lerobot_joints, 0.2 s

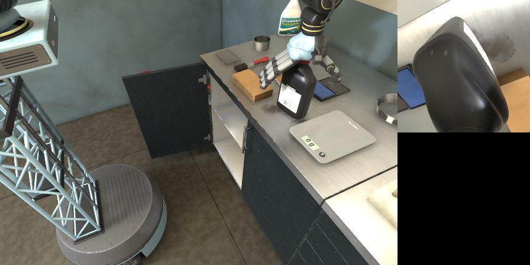R joints 31 69 22 60 -25 56 -161, 874 -309 1004, 0 0 -100, -89 46 0, 152, tips 0 -119 156, 30 119 160, 0 118 161, -30 119 160. Torso joints 725. Camera 336 -832 1505, 21 66 -72, 92 -38 -8
{"j1.pos": 31.1, "j2.pos": 68.7, "j3.pos": 21.7, "j4.pos": 59.9, "j5.pos": -24.6, "j6.pos": 55.5, "j7.pos": -160.6, "grip.pos": 100, "thumb_x.pos": 0.0, "thumb_y.pos": -119.0, "thumb_z.pos": 156.2, "index_x.pos": 30.3, "index_y.pos": 118.9, "index_z.pos": 159.9, "middle_x.pos": 0.0, "middle_y.pos": 118.4, "middle_z.pos": 160.5, "ring_x.pos": -30.3, "ring_y.pos": 118.7, "ring_z.pos": 160.3, "t1.pos": 725.4}

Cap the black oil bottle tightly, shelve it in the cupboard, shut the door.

{"j1.pos": 30.3, "j2.pos": 69.2, "j3.pos": 20.2, "j4.pos": 59.5, "j5.pos": -23.1, "j6.pos": 55.0, "j7.pos": -154.3, "grip.pos": 100, "thumb_x.pos": 0.0, "thumb_y.pos": -119.2, "thumb_z.pos": 156.0, "index_x.pos": 30.3, "index_y.pos": 118.9, "index_z.pos": 159.6, "middle_x.pos": 0.0, "middle_y.pos": 118.7, "middle_z.pos": 160.3, "ring_x.pos": -30.3, "ring_y.pos": 118.3, "ring_z.pos": 160.4, "t1.pos": 725.3}
